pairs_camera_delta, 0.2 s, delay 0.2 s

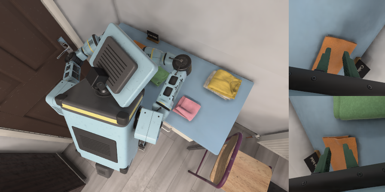R 36 -285 1042, 47 -14 87, -45 81 37, 30. L -153 -415 1123, 42 -6 91, 29 -94 -20, 29. Base. Camera 1746, -10 -38 -92

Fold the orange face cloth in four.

R: position x=+14 y=+4 z=-37 rotation rx=+1.3 ry=-4.1 rz=+5.6 grip=+4 | L: position x=+7 y=-16 z=-13 rotation rx=-10.3 ry=-4.1 rz=-4.9 grip=+5 | base forward=+0 left=+0 turn_left=+0.0
